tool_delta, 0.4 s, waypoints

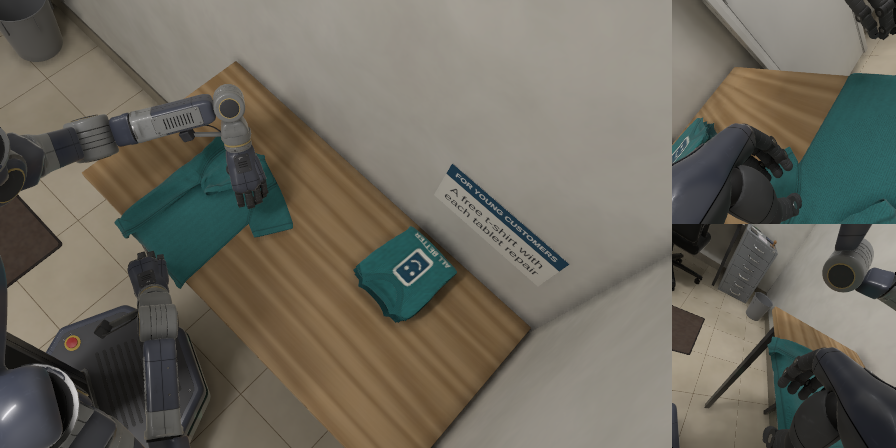R -291 1303 390, -6 98 17, -38 -18 91, 47, tips 15 16 124, 21 78 125, 4 79 125, -13 78 122, -28 80 109. L -98 1290 610, 0 100 0, -32 0 95, 26, tips 15 -26 124, 21 -67 125, 4 -67 125, -13 -68 121, -28 -70 110. Base. Camera 2163, 9 92 39, 100 -10 0

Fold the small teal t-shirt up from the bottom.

R471454535449496508503t500498500i500501500m500501500r500502500l500502500 L460445513500500503501t500500500i500500500m500500500r500500500l500500500 B500500500
